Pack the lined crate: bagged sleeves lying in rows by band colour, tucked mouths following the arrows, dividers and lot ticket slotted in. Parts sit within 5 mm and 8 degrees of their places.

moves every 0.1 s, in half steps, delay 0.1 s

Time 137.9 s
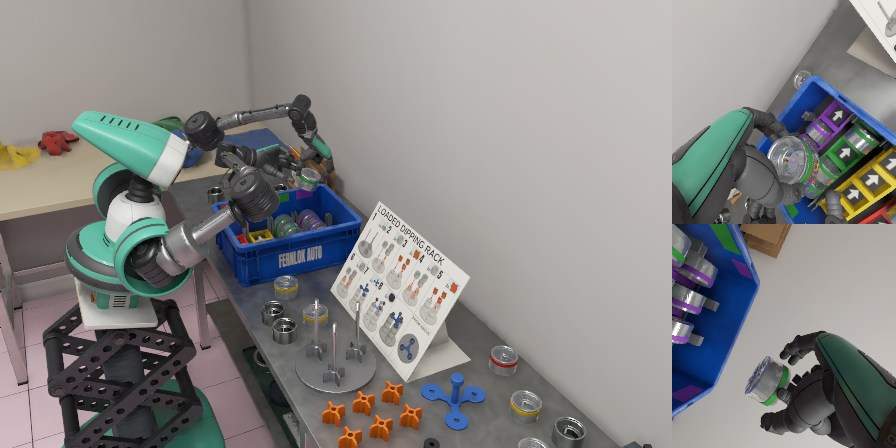C530 R478701671590537477525500597074t515502624i524591625m506591625r490541566l479539560e459675581 L488701671464593509410468471060t515491625i524417625m506415625r490457556l478458551e407674687

R513504505
R525508508
R537514507
R540514505
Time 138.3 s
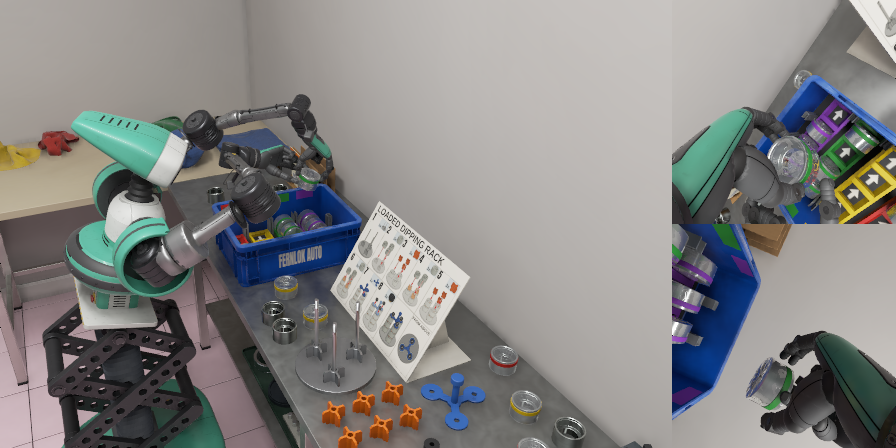C530 R483702672590537477525501597074t515502624i524591625m506591625r490541566l479539560e460676581 L488701671464593509410468471060t515491625i524417625m506415625r490457556l478458551e407673687

R529510500
R515504497t500505500i500495500m500495500
hold
Rt500505500i500495500m500495500
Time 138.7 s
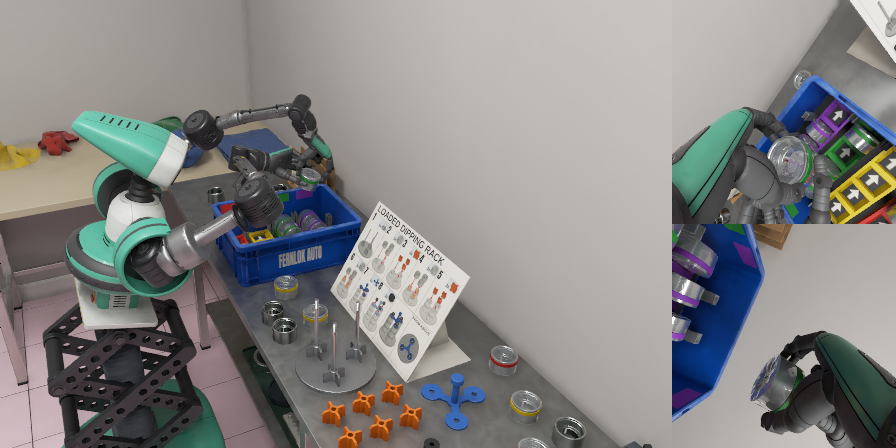C530 R487704672590537477525500597070t515504624i524588625m506589625r490541566l479539560e461678580 L488701671464593509410468472060t515491625i524417625m506415625r490457556l478458551e407673687

R498498500t500501500i500495500m500495500
Rt500499500i500495500m500495500
Ri500499500m500495500
Rt501508500i500498500m500498499
Rt501523498i499492499m500492498r500500498l500500498
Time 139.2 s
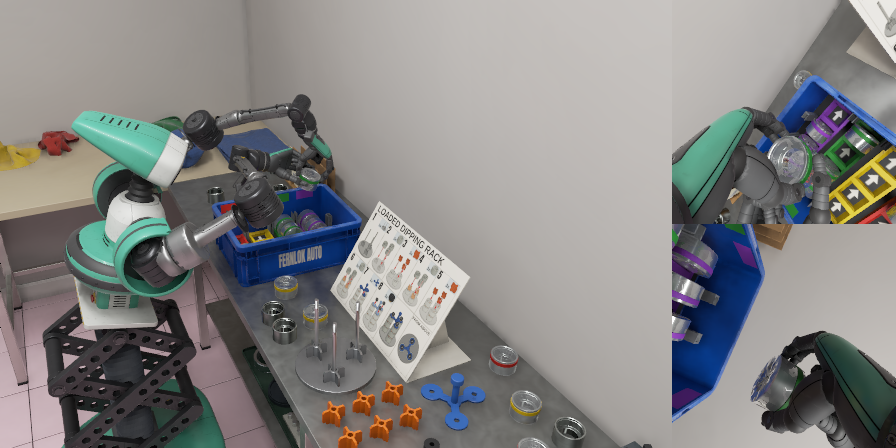C530 R487704672590537477525500597064t515504624i524584625m507583626r490541566l479539560e462678579 L488701671464593509410468472060t515491625i524417625m506415625r490457556l478458551e407673687

Rt502535495i499485499m499486497r500500497
Rt502536494i498483498m499484496l501500497
Rt502537493i498480498m499481496r500500497l501501497 L498498498t501491500i500505500m500505500
Rr500500497 Lt501500500i500501500m500501500
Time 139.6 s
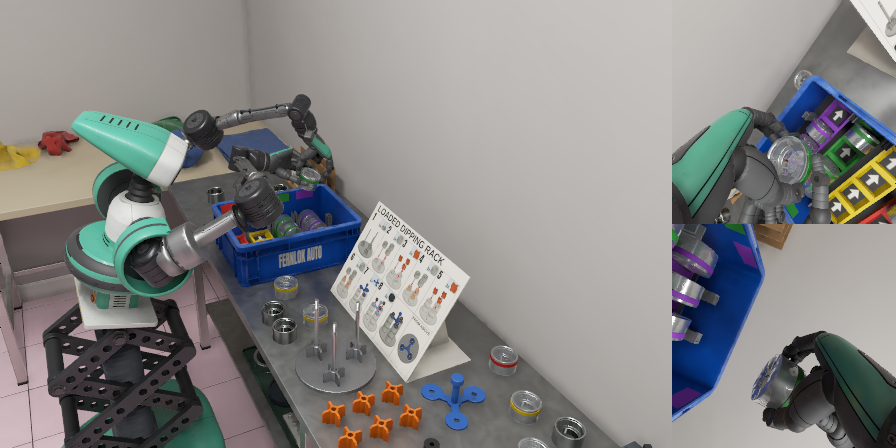C530 R487704672590537477525500597060t515508624i523583625m506583625r490541562l479539557e462678579 L488701671464593509410468471060t515491625i524416625m506415625r490457556l478458551e407673687

Rl500500498 Lt500501500i500499500m500499500
Ri499482497r500500497l500500498 L498498500t500501500i500498500m500498500
Lt500502500i500498500m500498500
Rm500483496r500501497l500501498 Lt500502500i500497500m500497500
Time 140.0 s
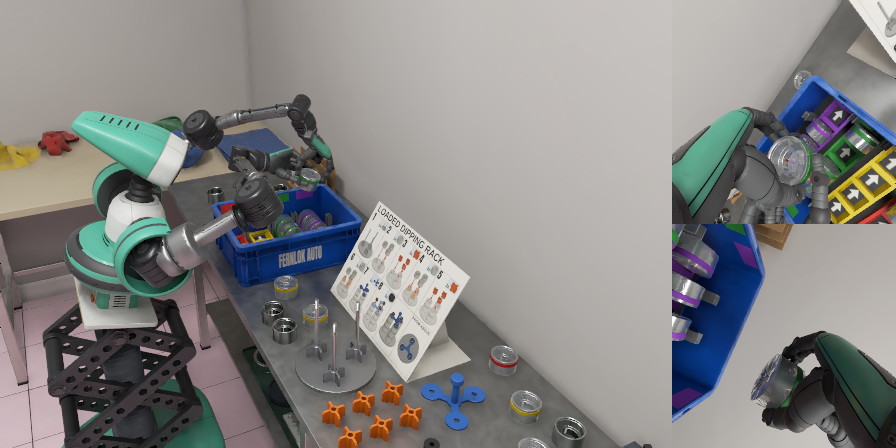C530 R487704672590537477525500597060t515508625i524583625m506583625r490541559l479540554e462678579 L488701671464593509410468471064t515493625i524414625m506413625r490457556l478458551e407673687

Lt500503500
Lt500502500i500497500r500502502l500501501
Rr500501498l500501498 L500496498r500501504l500501503
L502490498r500503505l501503504
R492500498502500500500 L504482499r500501506l501501505
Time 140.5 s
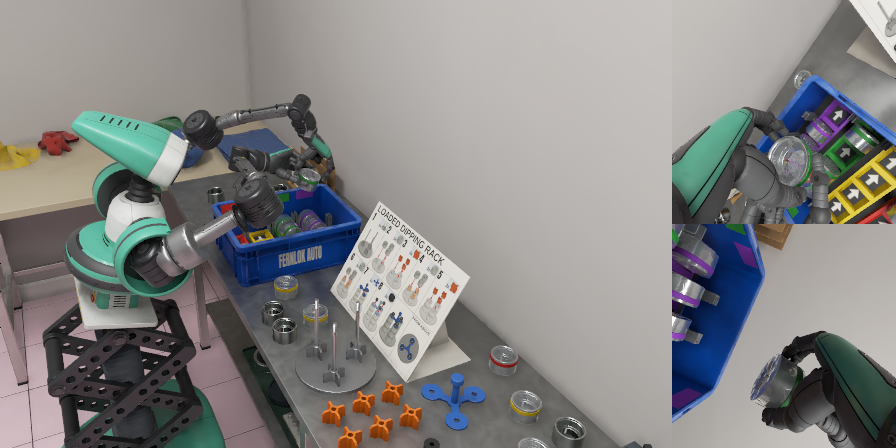C530 R487704672590537477525500597060t516508625i524583625m507583625r490542557l478541552e462678579 L488700671464593509410468472070t515496625i524411626m506411625r490459559l478459553e407673686

R482508496503502503500 L507478497r500500504
R465522492505504503500e496496507 L507488506t500502500i500498500m500498500r500500504l500500503
R443540487507504506500 L503506521
R432552484512506511500 L501526548r500500502l500500502
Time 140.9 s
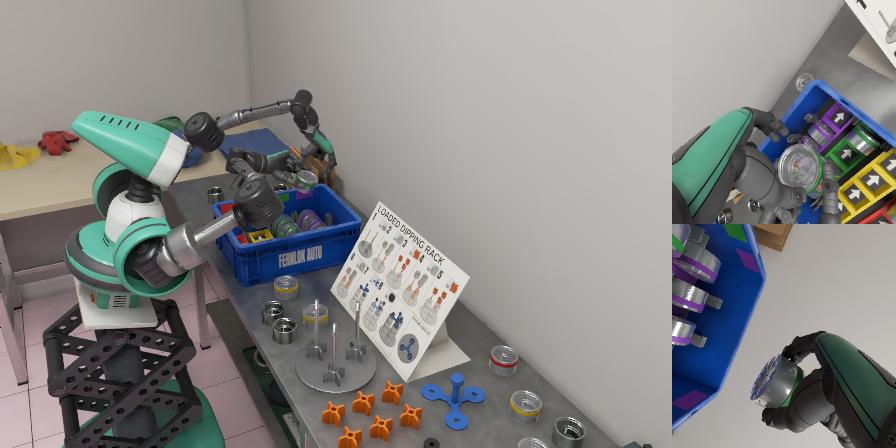C530 R484707671589539476526499597060t516508625i524583625m507583625r490542556l478541551e461678580 L489697671464593509410468472071t515496625i524410626m506410625r490459564l479461557e409673683

R431556486517510516500 L502548572
R451552489522516519500 L504562591r500500501
R479546495527520525500 L502568599500500498500
R504536501533522528500t500537492r499501500e514530503 L491564603497500493500e463520582
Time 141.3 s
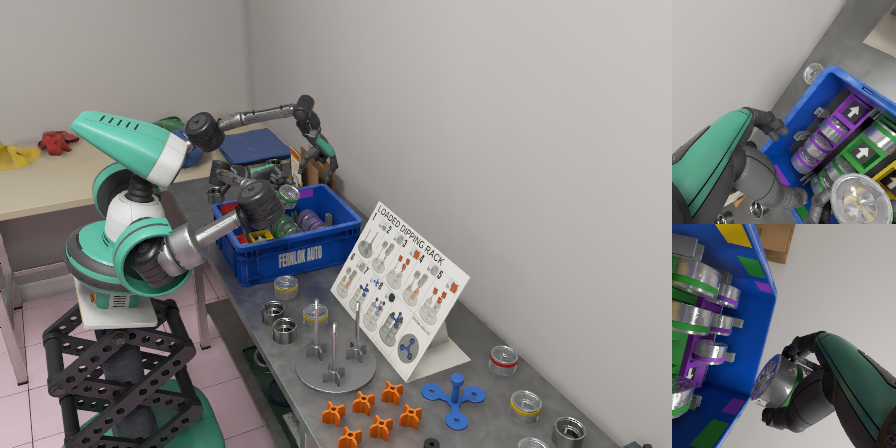C530 R471719668583550476533490594060t516508625i524583625m507583625r490542556l478541551e462682584 L490706684464593509410468471074t515498625i524409626m506409625r490459566l478461559e407677693

R522528503536524531500e516532493 L476554603497500487500
R530526505538524531500e518538486 L455540605495498476500
R532526505537524533500e519538480 L435526604493498468500
R532526503537524533500 L426524600492498465500
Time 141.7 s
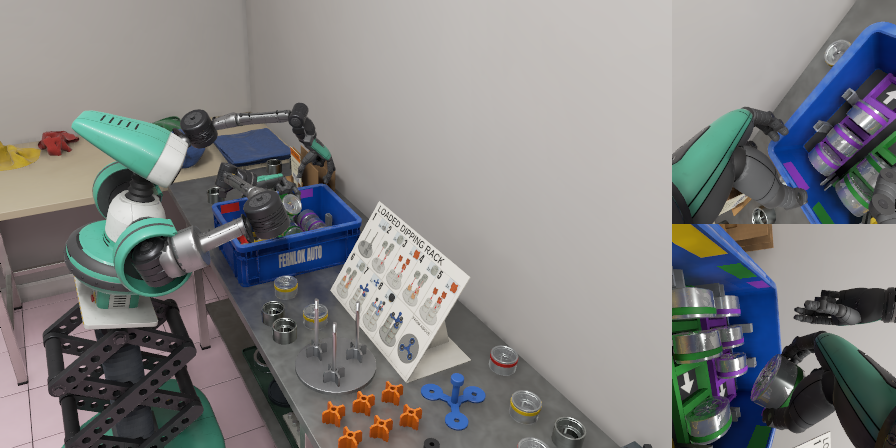C530 R474727669566572479552476582060t515508624i524583625m507583625r489543556l478541551e466689583 L487718706473596507407476472074t515498625i524409626m506409625r490460566l478461559e395681713

R528526502538524531500 L427530594491500467500
R523532497538526531500 L442550581494500474500
R514538491537524533500 L462574569496498483500
R505542487536522531500 L479592555498498491500
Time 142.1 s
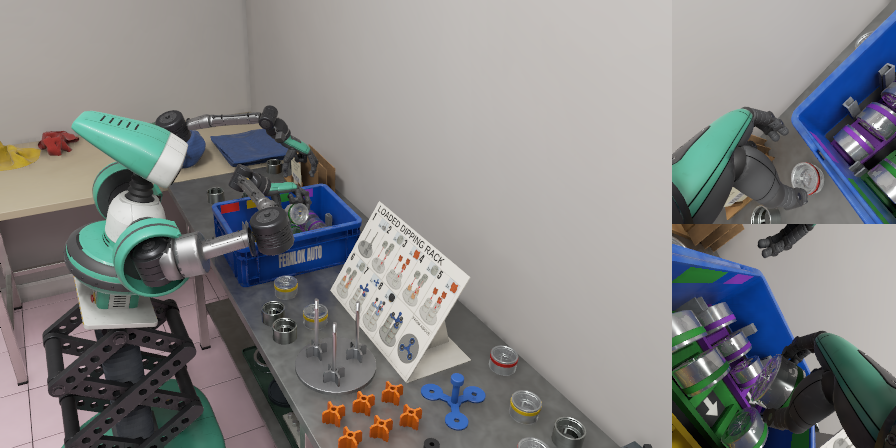C530 R479736670542591493574470560060t514508624i524583625m507583625r489543556l478541551e470701577 L473728727497600501404498472074t515498625i524409626m506409625r490460566l479461559e367693734

R499546485533520528500e509540469 L493598541e478536514
R495546487526516522500 L497588530e492524506
R496540491517512514500 L497564520
R497526495508506508500 L498536510
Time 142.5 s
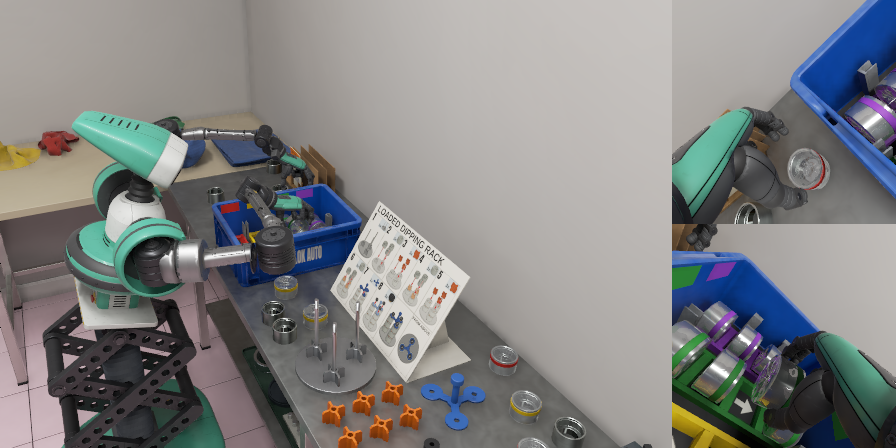C530 R479745668526596508585473545060t513508624i524582625m507583625r489543556l478541551e472708572 L472745735500600500404500471074t515498625i524409626m506409625r490460566l478461559e364698736

R498510498 L499516504
Rt504537493
hold
hold
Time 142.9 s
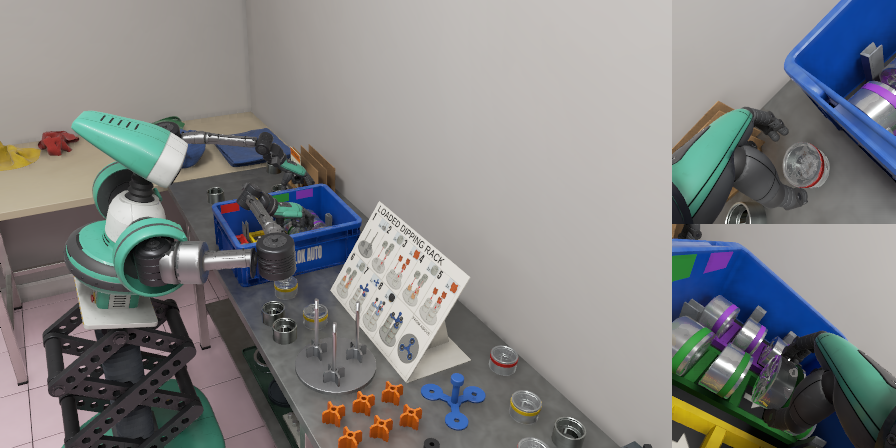C530 R478749667523597511587474541060t513508624i524582625m507583625r489543556l478541551e472710571 L472750737500600500404500471074t515498625i524409626m506409625r490460566l478461559e364700736

hold
hold
R500494500
hold
R498494500
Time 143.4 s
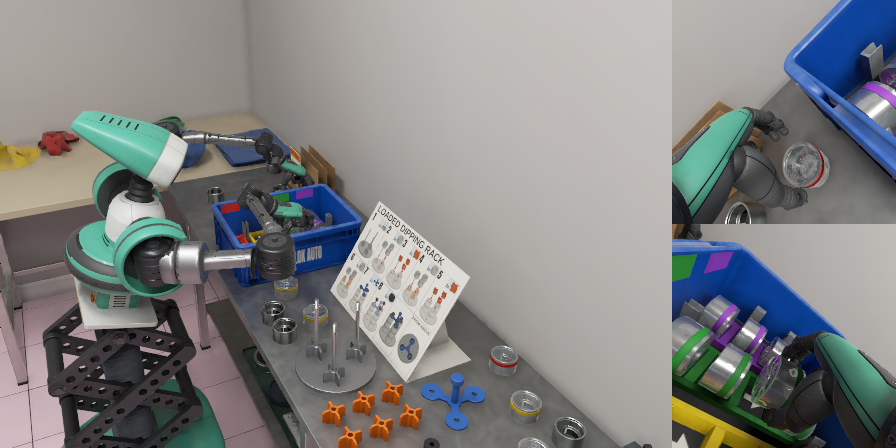C530 R478748667523597511587474541060t514508624i524582625m507583625r489543556l478541551e472710571 L472750737500600500404500471074t515498625i524409626m506409625r490460566l478461559e364700736

hold
hold
R502506498 L498510498
R504520499 L498522498
R508534502500502500500 L498536498
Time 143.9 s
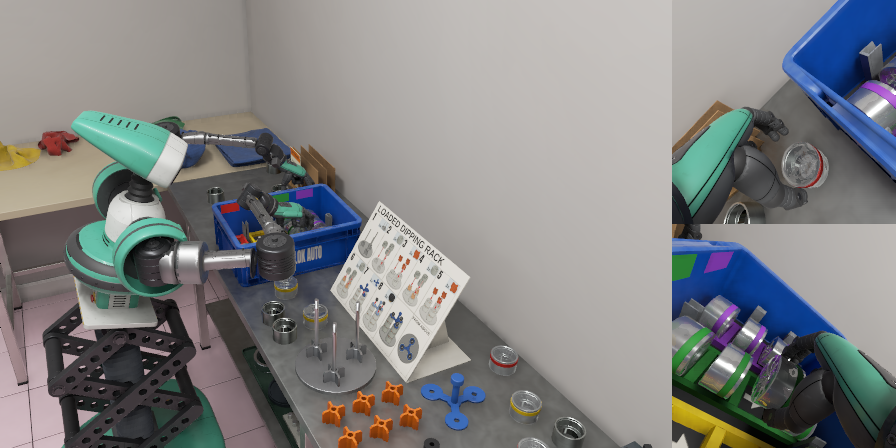C530 R479750667523597511587474541060t514508624i524582625m507583625r489543556l478541551e472710571 L472751736500600500404500471074t515498625i524409626m506409625r490460566l479461559e364700736

R507538504 L500542498500502498500
R504530501 L500536498
R500518500t503529496i499486499m499487498 L500522500t500499500i500502500m500503500
Rt501510500i500495500m500495500 Lt500496500i500504500m500505500
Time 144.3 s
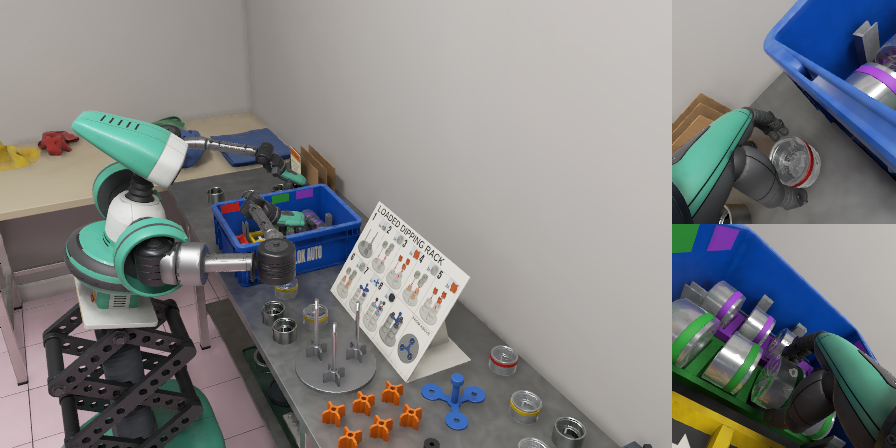C530 R480757668523597511588474541060t514508624i524582625m507583625r489543556l478541551e472714571 L472759736500600500404500472074t515498625i524409626m506409625r490460566l479461559e364703736

Rt500499500i500501500m500501500 Li500504500m500505500
Rt500499500i500501500m500501500 Li500505500m500505500
Rt500499500i500502500m500502500 Lt500497500i500505500m500500499
Rt500499500i500503500m500502500 Lt500497500i500505500m500499500
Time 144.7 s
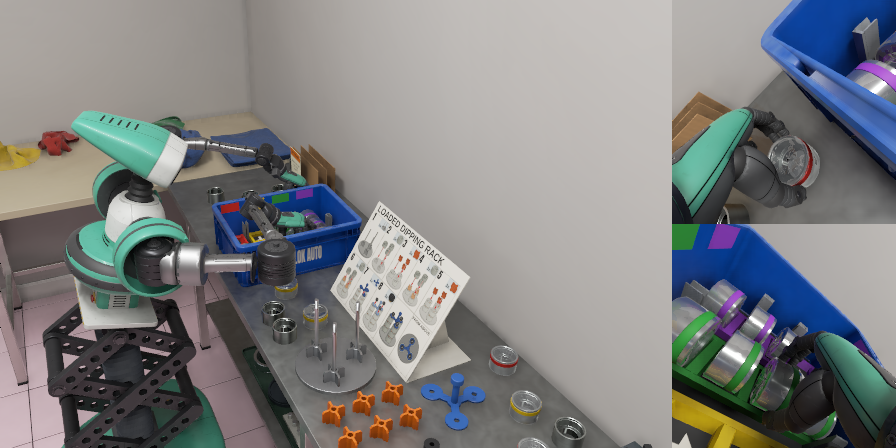C530 R480757668524597511588474541064t514505624i524584625m506584625r489543556l478541551e472715571 L472760736500600500404500472065t515494625i524414625m506414625r490460566l479461559e364703736

R500500498t500497500i500504500m500504500 Lt500497500i499500500
Ri500502500m500502500 Lt500500499i499500500m500501500
Ri500501500 Lt500493500i499504500m500505500r500500499
Lt501486499i500508499m500508499r500500497l500500497
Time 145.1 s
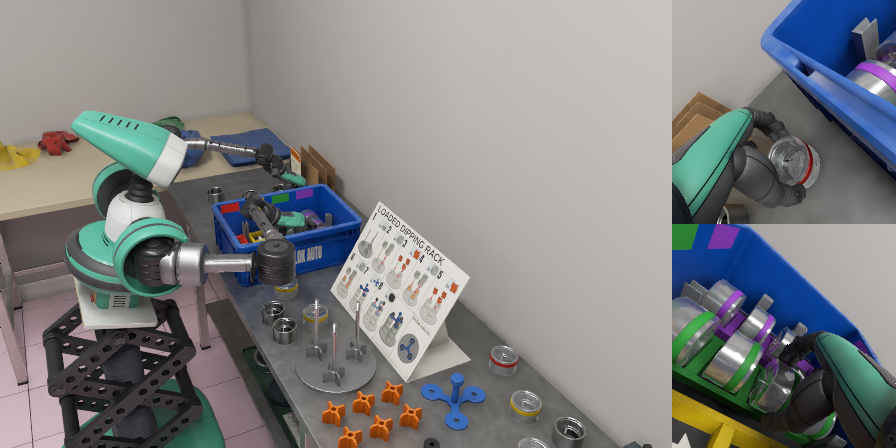C530 R480757668523597511588474541070t514502624i524587625m506587626r489543556l478541551e472715571 L472760736500600500404500472064t515493624i523415625m506413625r490460566l479461559e364703736

R498498500 Lt501481499i500510499m500509499l501500497
R498490500t500502500r500498504l500500503 L498490500r500500497
R496478499t501503500r500499504l500499503e500484500 L498476498500500502500t501480498i499512499m500511498r500500497l501499498
R492462498497496495500t501503500r500498507l501498506 L497448493501500504500l501500498
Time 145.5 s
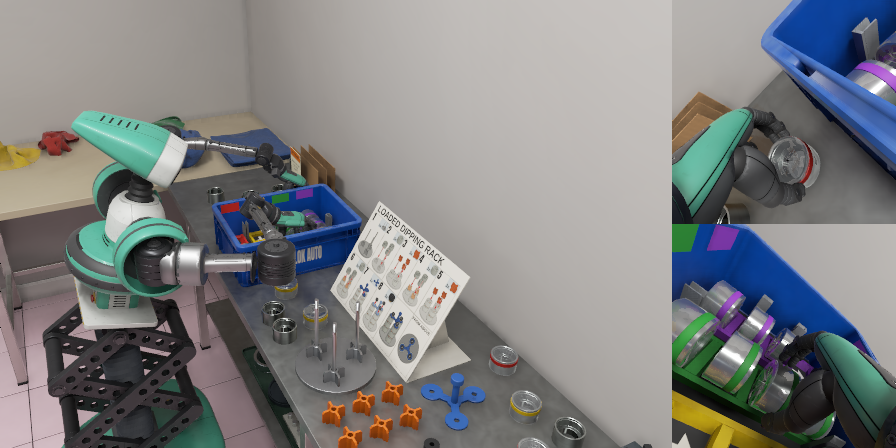C530 R480755668523597511588474541069t514503624i524587625m506587626r490541559l478541553e472714571 L472758736500600500404500472060t515491624i524416625m506415625r490460562l479460556e364703736

R486448499490492490500t501499500i500504500m500504500 L492420488502500509500r500500497l500500498e508468494
R477442501481488483500r500499505l500500503 L488396481505500515500t500480498r500500497l500500498e515454489
R472440504472484477500t500498500r500500502l500500502 L486382472505500522500e527444480
R470444507466480472500r500500502 L483376465506502526500r500499497l500499498e534442475
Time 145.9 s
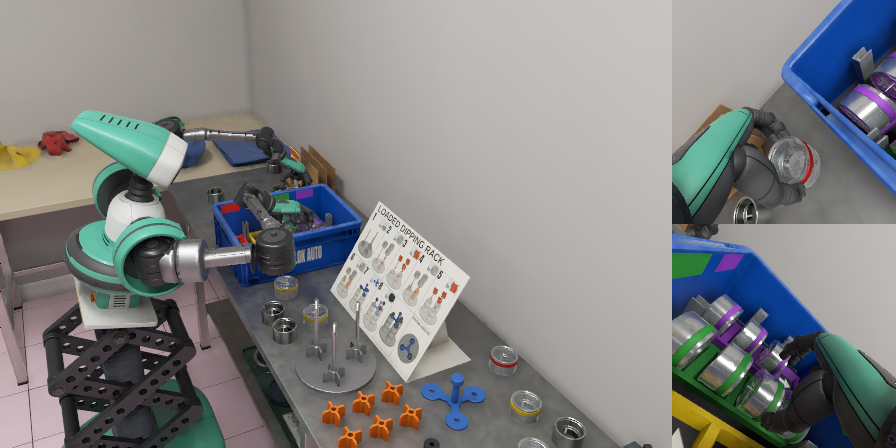C530 R476744668533594501581471551073t515503624i524591625m506591626r490540565l478540558e471705575 L470739733490599503405491472060t515491625i524417625m506416625r491460559l479460553e367694734

R469450509462476469500 L484382461506502528500e542442469
R469450509463474467500l501500501 L501392451505502524500e552442461
R468452507463476467500 L519412437504500519500t501480498r499499499l500499499e564450453
R466452506462476469500 L541436419503500513500e572460447
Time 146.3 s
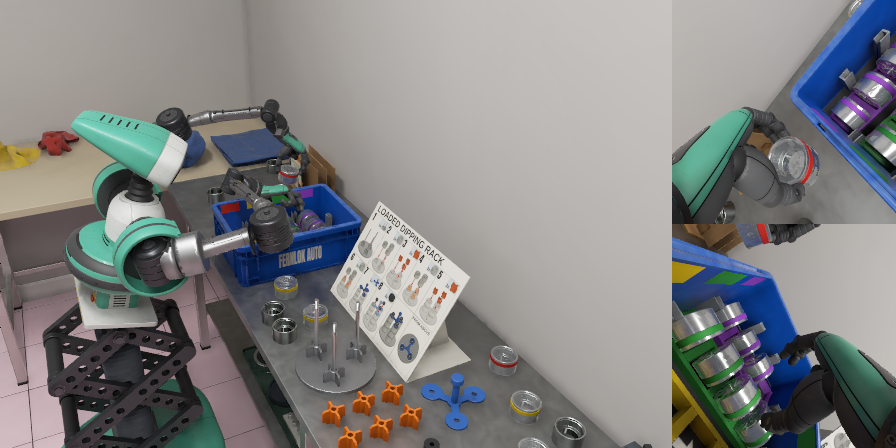C530 R471733669555582484563472572074t515502624i524591625m506591626r490540566l479539559e467694583 L469718723473596506407476472060t515491625i524417625m506416625r490459557l479459552e377683726

R468452507462476469500 L560454409e577468440
R470452507463476467500 L570466401r500498499e581474433
R472454508463476467500 L572472400e579482426
R475452509462476469500 L565472396502500500500e574484419
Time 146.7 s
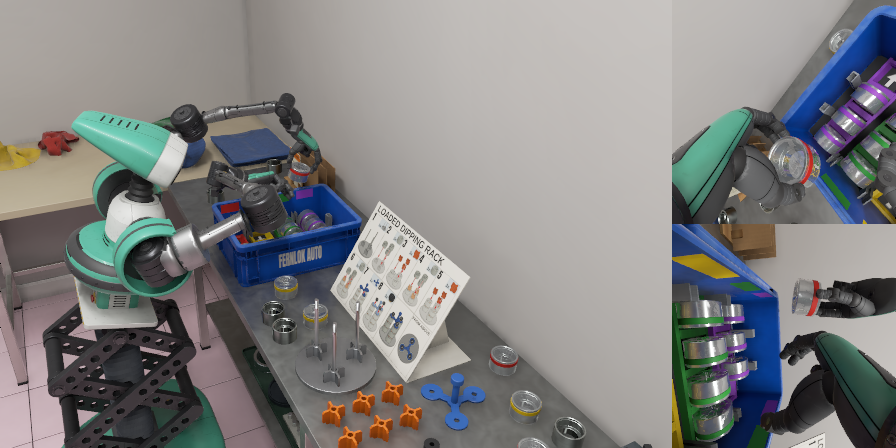C530 R465723671575561475543483588074t515502624i524591625m506591626r490540566l479539559e462684590 L482710703470595507408473472060t515491625i524417625m506416625r490457556l478458551e393678712

R486450509464476469500 L555468394502500502500e567488413
R505446505469480474500 L533464391501500504500e553484414
R527442500476484480500 L513466392501500504500
R548440495485490486500 L499468407503500505500
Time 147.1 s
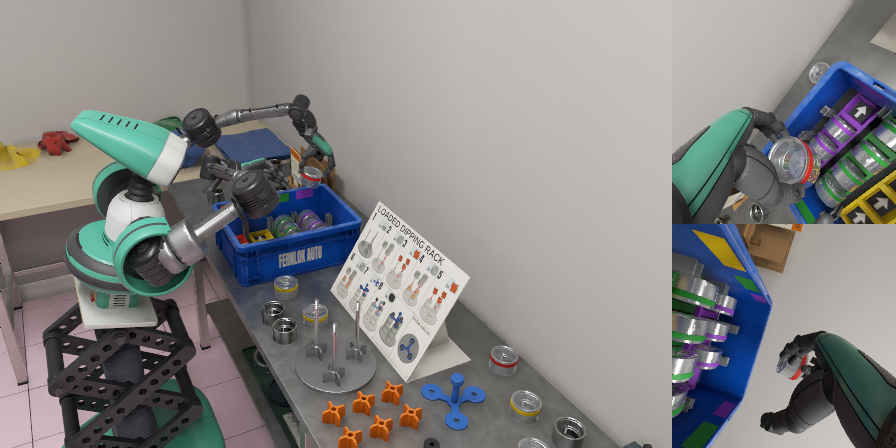C530 R467711672588541476528498596074t515502624i524591625m506591626r490540566l479539559e458677589 L489704681467594508409471472060t515491625i524417625m506416625r490457556l478458551e405675695

R559438493494494492500 L491472430503500507500
R551450491 L491482459
R536466494 L494492480
R519482498
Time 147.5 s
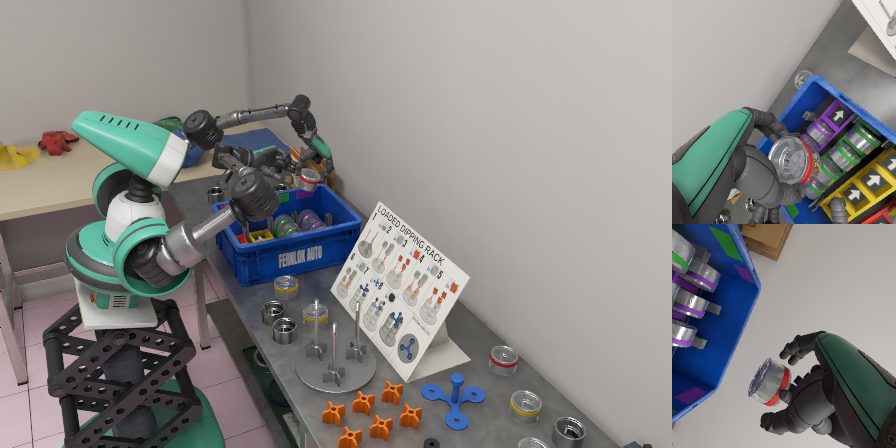C530 R477701670590537477525500597074t515502624i524591625m506591626r490540566l479539559e459675581 L488701671464593509410468471060t515491625i524417625m506416625r490457556l478458551e407673688

L498496500
hold
hold
hold
hold
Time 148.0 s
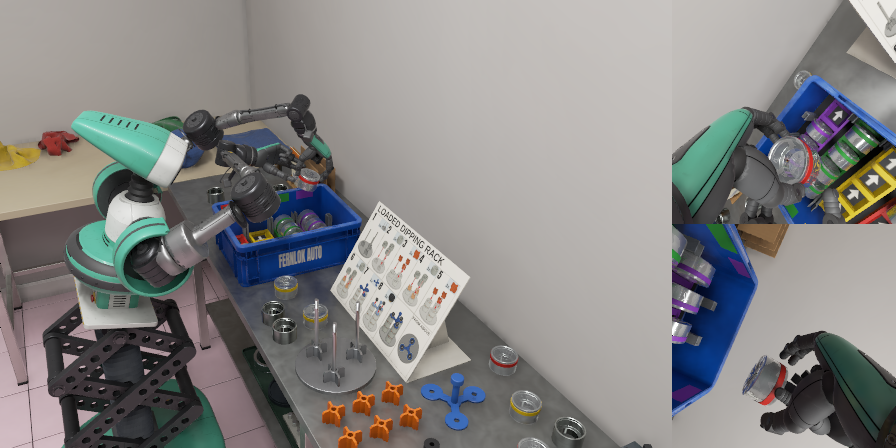C530 R478700671590537477525500597074t515502624i524591625m506591626r490540566l479539559e460675581 L488701670465593509410468472060t515491625i524417625m506416625r490457556l478458551e407673688

R498502500
hold
R496502499
hold
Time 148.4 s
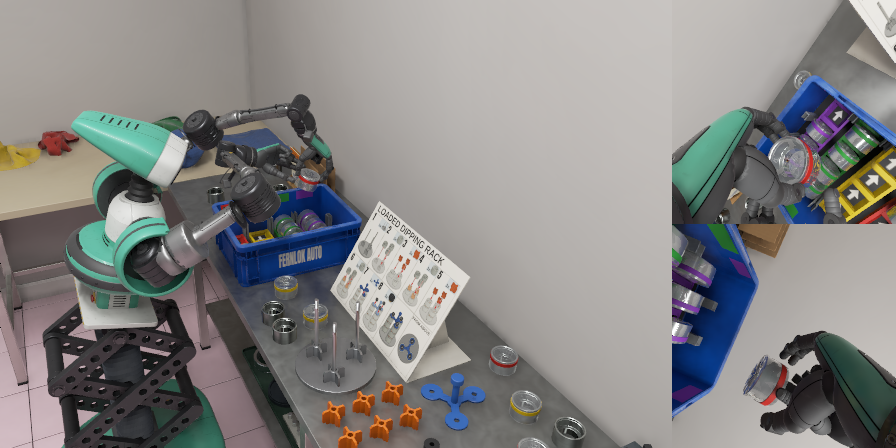C530 R478700671590537477525500597074t515502624i524591625m506591626r490540566l479539559e460675581 L488701671465593509410468472060t515491625i524417625m506416625r490457556l478458551e407673688

hold
hold
R510502502
R521508507
R533514508e505506495
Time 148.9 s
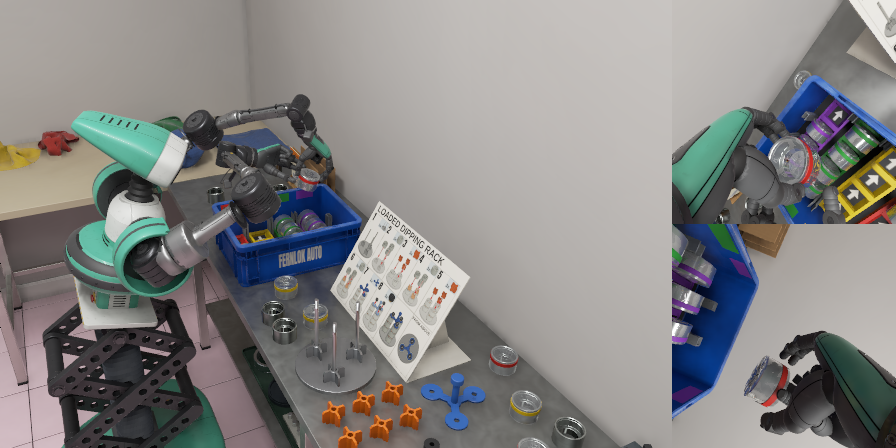C530 R479701671590537477525500597074t515502624i524591625m506591626r490540566l479539559e460675581 L488701671465593509410468472060t515491625i524417625m506416625r490457556l478458551e407673688

R540516505498500500500
R533512499
R521508497t500503500i500497500m500497500
Rt500505500i500495500m500495500
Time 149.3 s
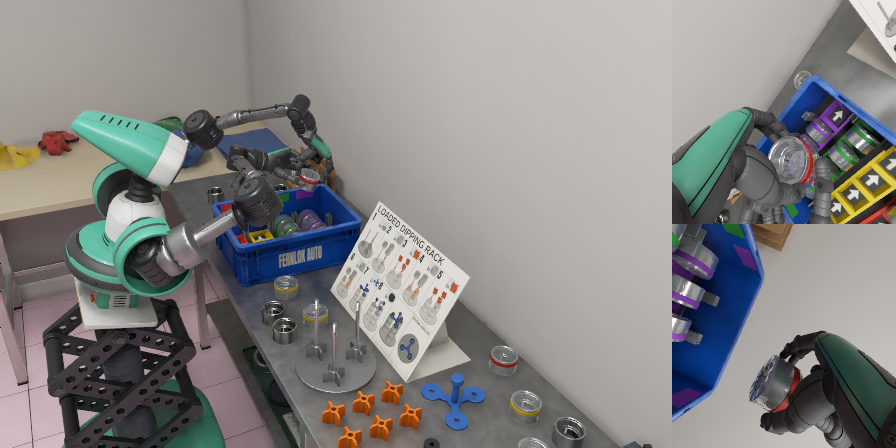C530 R487704672590537477525501597073t515503624i524591625m506590626r490540566l479539559e461678580 L488701671465593509410468472060t515491625i524417625m506416625r490457556l478458551e407673688

Rt500505500
Rt500505500i500495500m500495500
Rt499500500i500495500m500495500
Rt500499500i500495500m500495500
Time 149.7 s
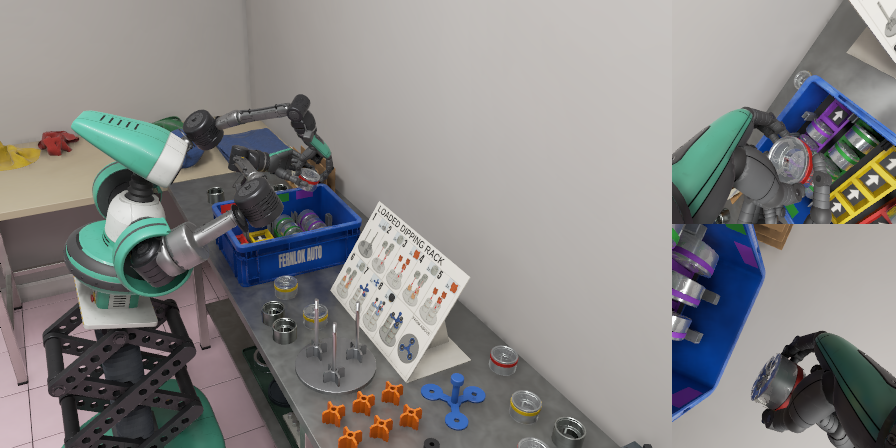C530 R487704671590537477525501597064t515506624i524585625m506585626r490540566l479539559e461678579 L488701671465593509410468472060t515491625i524417625m506416625r490457556l478458551e407673688

Rt500506500i499498500m500498499
Rt501521499i499493500m500493499r500500498l500500499
Rt502534495i499487499m499487497r500500497l500500497
Rt503537493i499483498m499484496l501500497
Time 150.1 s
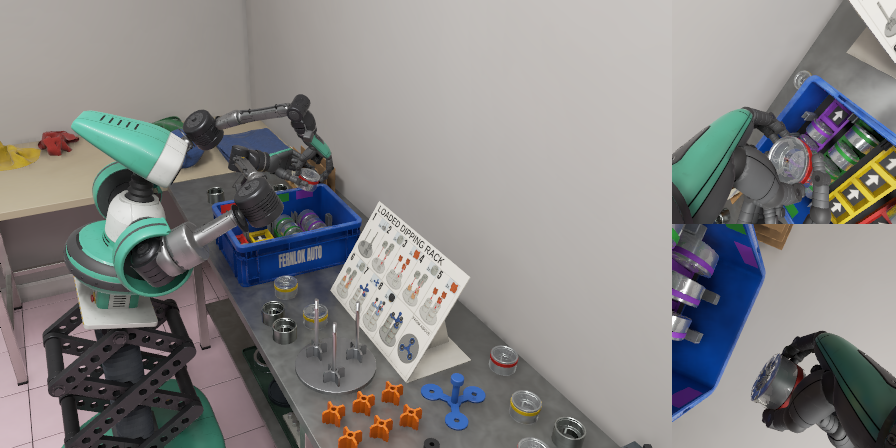C530 R487704671590537477525501597060t515508624i524584626m506584625r490540564l478540558e461678579 L488701671465593509410468471060t515491625i524417625m506416625r490457556l478458551e407673688

Rt503536493i499481498m499482496r500500497 L498500498t501485499i499508500m499508499
Rm500481496r500500497l501501498 Lt501495500i500503500m500503500
Rl500500498 Lt500501500i500499500m500499500
Rt501536492r500500497l500500498 Lt500501500i500499500
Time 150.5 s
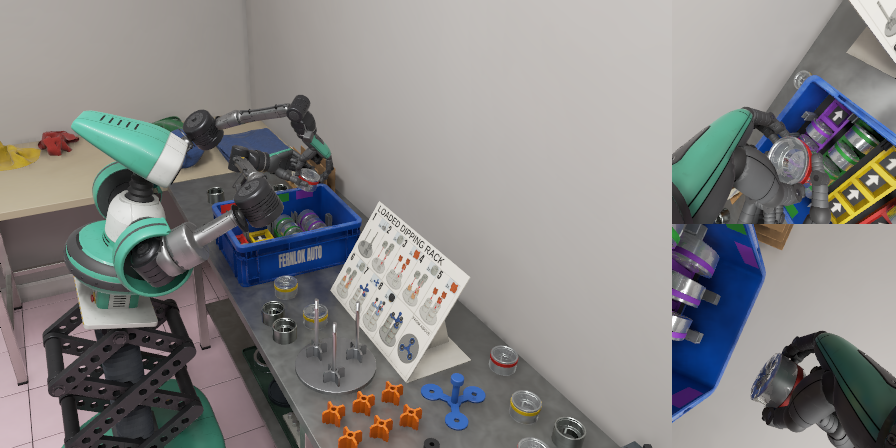C530 R487704671590537477525501597059t516509625i524583626m506583625r490540561l479540555e461678579 L488701671465593509410468472061t515492625i524416625m506415625r490457556l478458551e407673688

Rt501537492l500500498 Lt500502500i500498500m500498500
Rm499482496r500501497l500501498 Lt500502500i500498500m500498500
Lt500504500i500496500m500496500
Lt500502500i500496500m500497500r500501501l500500501
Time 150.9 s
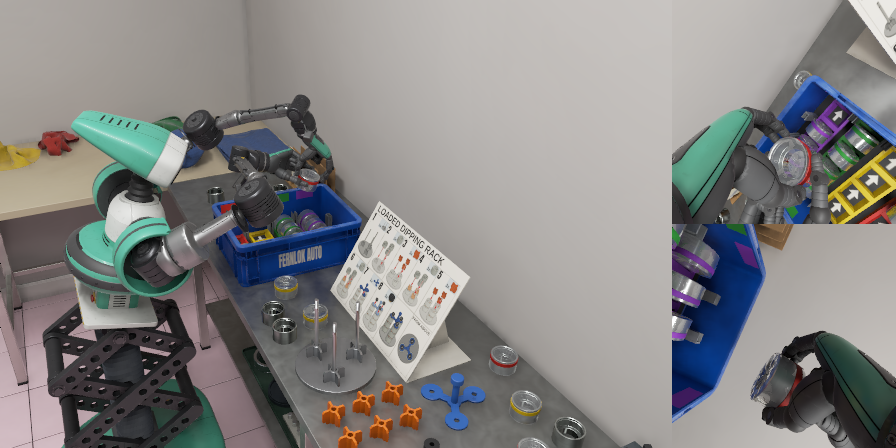C530 R487705671590537477525501597059t516509625i524583626m507583625r490541558l478540553e461678579 L488701670465593509410468472066t515494625i524414625m506413625r490457556l478458551e407673688

Rr500501498l500501498 L498496500m500499500r500502504l501502503
L498490498r500501503l501502505
R498498500 L497478495r500501506l500501504
R494508499503504503500r500502499 L488456491499502496500l500501502
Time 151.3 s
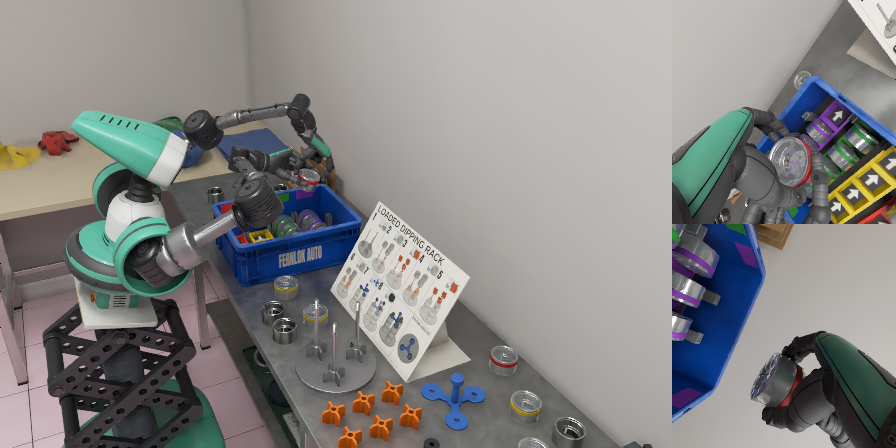C530 R487704672590537477525501597059t516509625i524583626m507583625r490542556l478542551e461678579 L488700670464593509410468472070t515496625i524410625m506411625r490458559l479460555e407673687

R490524498504508509500 L473434485496502491500r500500502l500500502
R479548495508514518500 L450416478495502485500r500500502e452454522
R470570495511520525500 L432404474496504481500r500500502l500500502
R461586493513526532500e506534534 L422400472494504480500
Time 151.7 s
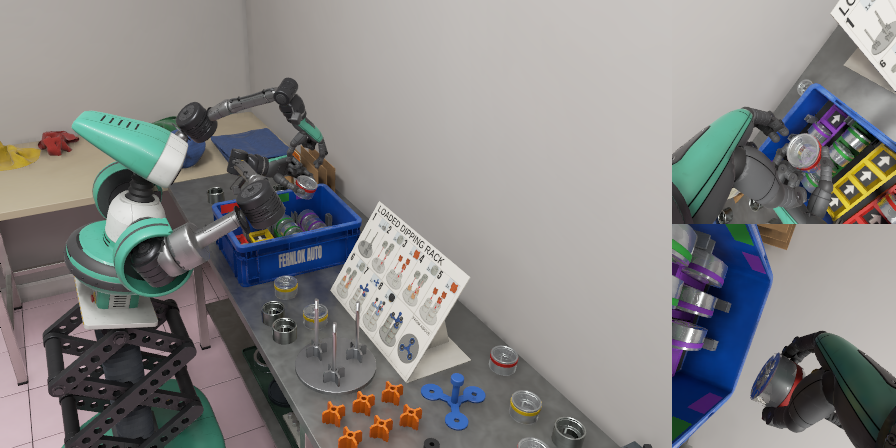C530 R484713671584546472532499595059t516509625i524583626m507583625r490543556l478542551e462680581 L481686667472596507407475474070t515496625i524410625m506411625r490459563l478460557e402668689

R456590494517530535500e506538536 L421404476494504480500r500500502l500500502
R451576497518532539500e504536536 L427426496494504482500l501500501
R446556502517534541500 L432450521495504487500r500501501l501500501
R440532509517534541500 L436484555496502491500
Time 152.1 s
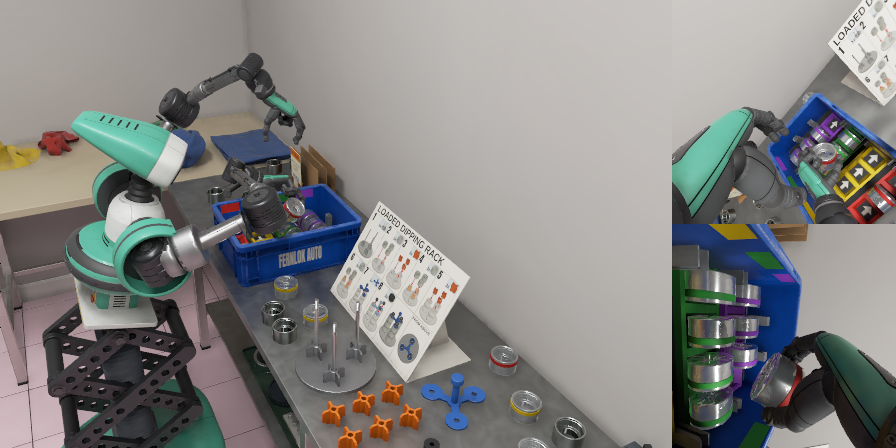C530 R472732670558572462555499583059t516509625i524583626m507583625r490543556l478542550e464690590 L464668665487599504403489478070t515496625i524410625m506411625r490459566l479461559e385659699

R438518512518534539500 L436510580497502493500e429520584
R436512512518534539500e490502524 L433530593497502493500e422536591
R437512508519534541500t500536492e488484516 L430538599497502495500e416548587
R440514501519534541500e493486503 L430544601497500495500e416558579
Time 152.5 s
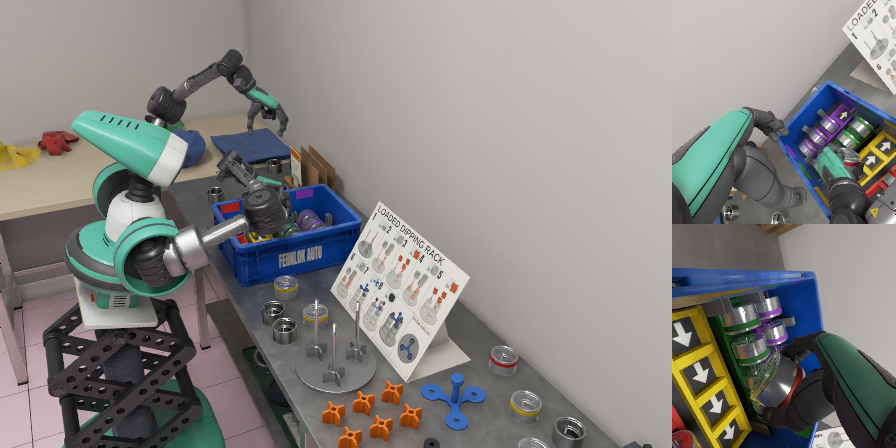C530 R460736672530588462571506570059t516509625i524583626m507583625r490543556l478542550e463692595 L453671681493600502402493479070t515496625i524410625m506411625r490460566l479461559e374663713

R445514491517534541500e503506495 L430542599499500496500e412562568
R447518482517534541500e514516483 L428542598499502496500e413566556
R449522474518532539500e517510469 L430540597499502496500e414570546
R453524471518530537500e519512463 L437536588499500496500e423566533
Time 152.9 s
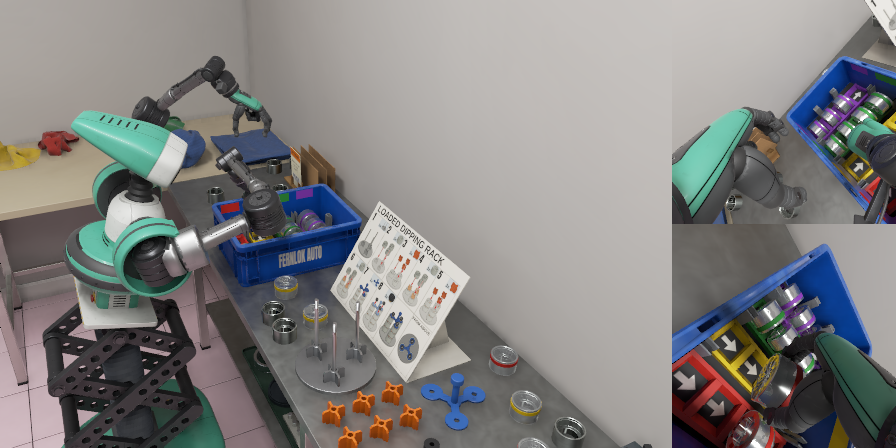C530 R447741671494596472583520552059t515509624i524583626m507584625r490543556l478542550e463693594 L438680702497600501402497480070t515496625i524410625m506411625r490460566l479461559e356676728

R459526472515526532500 L444530573499500496500e435558522
R468526478511520525500 L461522553e454540512
R478524487507512516500 L478514532
R489514493502506509500 L491504514500500500500
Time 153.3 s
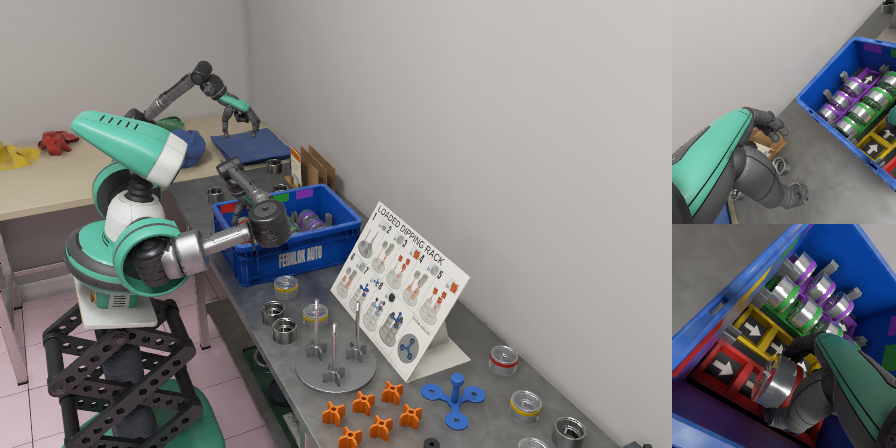C530 R437747666470594485585533540059t514509624i524583626m507584625r490543556l478542550e467698587 L429687717500600500402500480070t515496625i524410625m506411625r490460566l479461559e341689734

R497506495
hold
R500498500
hold
Rt503536493
hold
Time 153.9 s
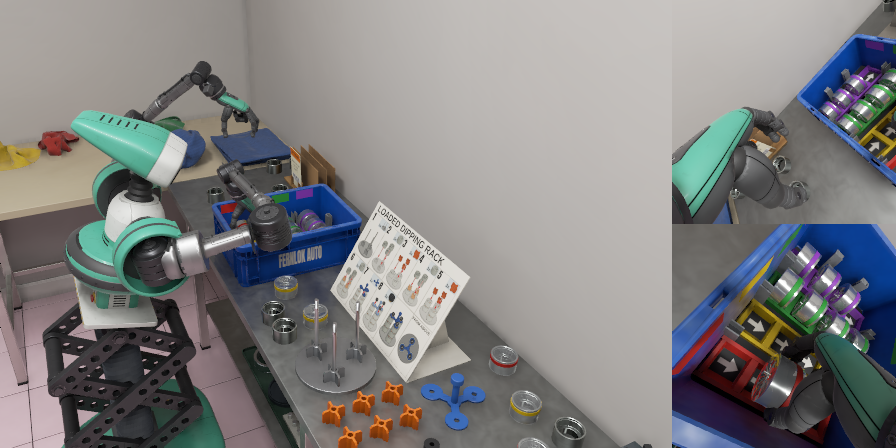C530 R437749666469594485585535539059t514509624i524583626m507584625r490543556l478542550e467699586 L428687717500600500402500480070t515496625i524410625m506411625r490460566l479461559e340690734

hold
R500494500
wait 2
R500496498
Rt504536492
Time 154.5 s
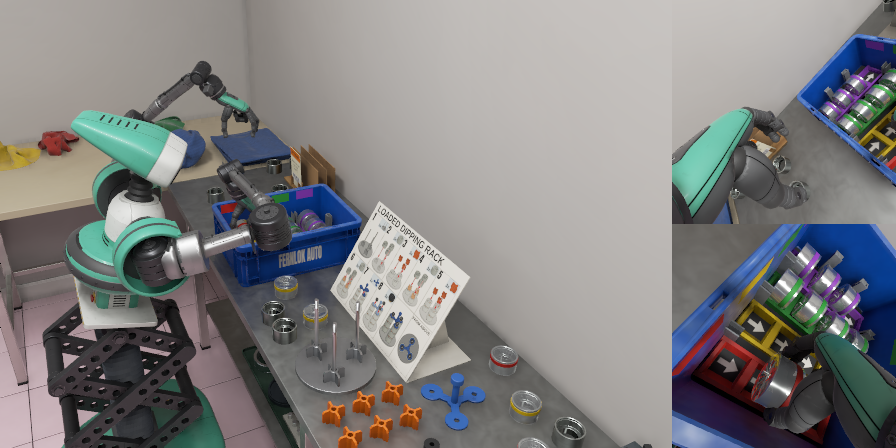C530 R437748666469594485585535539059t514509624i524583626m507584625r490543556l478542550e467698586 L428687717500600500402500480070t515496625i524410625m506411625r490460566l479461559e340690734

hold
R500502500
R498512500
R495522497
